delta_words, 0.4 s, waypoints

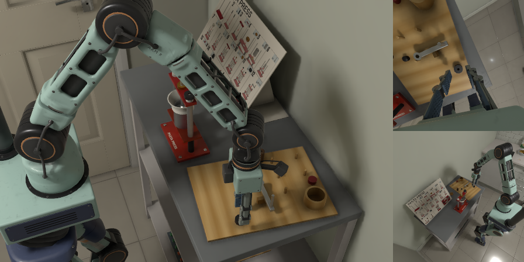R 101 1023 743, 0 100 0, 13 0 -99, 44. Base. Camera 1089, -1 71 71, 100 1 0

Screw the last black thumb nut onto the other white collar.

R left 1 down 32 away 1 cw 1 B500500500
